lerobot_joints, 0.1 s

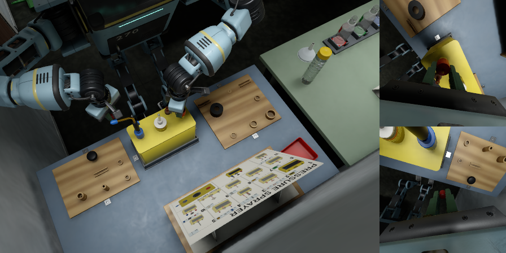R joints 140 60 -106 132 101 -84 41, 375 -244 242, -1 1 -100, 48 -87 -2, 15. L joints 136 8 -107 92 108 -75 125, 470 -17 226, 0 0 -100, 73 -69 0, 31. Torso joints 395. Base. Camera 895 -215 1141, -35 20 -92, 49 87 0
{"right_j1.pos": 140.2, "right_j2.pos": 59.9, "right_j3.pos": -106.5, "right_j4.pos": 132.5, "right_j5.pos": 101.1, "right_j6.pos": -84.3, "right_j7.pos": 41.4, "right_grip.pos": 14, "left_j1.pos": 135.9, "left_j2.pos": 8.4, "left_j3.pos": -107.2, "left_j4.pos": 92.5, "left_j5.pos": 108.3, "left_j6.pos": -75.4, "left_j7.pos": 125.4, "left_grip.pos": 28, "t1.pos": 395.2, "forward.pos": 0.0, "left.pos": 0.0, "turn_left.pos": 0.0}

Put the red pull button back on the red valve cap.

{"right_j1.pos": 140.1, "right_j2.pos": 59.9, "right_j3.pos": -106.5, "right_j4.pos": 132.4, "right_j5.pos": 101.1, "right_j6.pos": -84.3, "right_j7.pos": 41.3, "right_grip.pos": 7, "left_j1.pos": 135.5, "left_j2.pos": 8.3, "left_j3.pos": -107.5, "left_j4.pos": 92.4, "left_j5.pos": 107.9, "left_j6.pos": -75.1, "left_j7.pos": 125.5, "left_grip.pos": 21, "t1.pos": 395.2, "forward.pos": 0.0, "left.pos": 0.0, "turn_left.pos": 0.0}
